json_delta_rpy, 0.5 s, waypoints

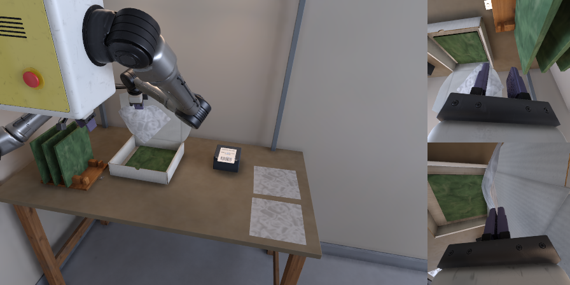R 506 -18 262, 40 10 -91, 88 22 42, 2. L 303 116 251, 34 -2 -94, 30 95 9, 36. Base. Camera -574 -512 792, 84 11 -53, 16 -99 5

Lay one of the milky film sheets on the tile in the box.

{"right": {"position": {"x": -24.5, "y": -19.7, "z": -60.8}, "rotation": {"roll": -2.2, "pitch": 8.9, "yaw": 10.2}, "grip": 0.05}, "left": {"position": {"x": -25.6, "y": 61.8, "z": 0.5}, "rotation": {"roll": -4.9, "pitch": 0.5, "yaw": 16.0}}}
